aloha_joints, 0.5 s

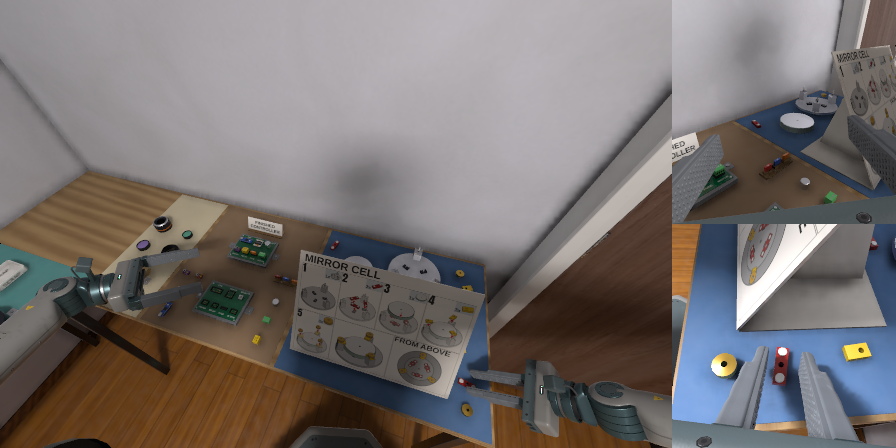R joints 25 78 -90 113 -28 4 -117, 322 -329 795, 30 62 -73, 90 -43 0, 32. L joints -8 55 -5 88 -39 61 -87, 503 378 972, 43 -89 -16, -86 -46 22, 128. Torso joints 846. Base. Camera 132 4 1570, 67 3 -74, 5 -100 0
[-0.145, 0.960, -0.087, 1.542, -0.674, 1.071, -1.524, 1.00, 0.440, 1.366, -1.579, 1.968, -0.497, 0.072, -2.038, 0.25, 0.846, 0.000, 0.000, 0.000]

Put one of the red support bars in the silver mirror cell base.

[-0.144, 0.960, -0.087, 1.541, -0.674, 1.071, -1.524, 1.00, 0.417, 1.342, -1.563, 1.931, -0.499, 0.089, -2.045, 0.25, 0.846, 0.000, 0.000, 0.000]
